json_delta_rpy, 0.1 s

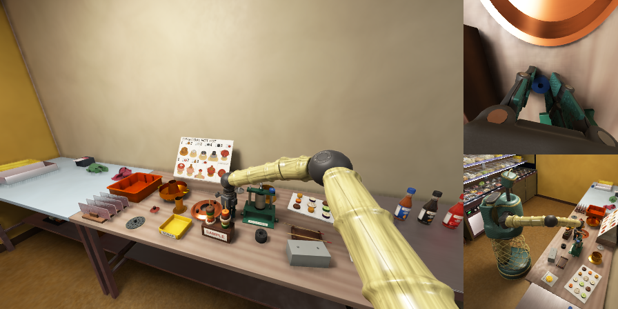R 880 -54 821, 1 -1 -100, 73 -68 2, 28. Base. Camera 143 -8 1451, 94 -8 -32, -8 -100 0

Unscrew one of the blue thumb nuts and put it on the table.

{"arm": {"position": {"x": 0.3, "y": 0.1, "z": -3.6}, "grip": 0.18}}
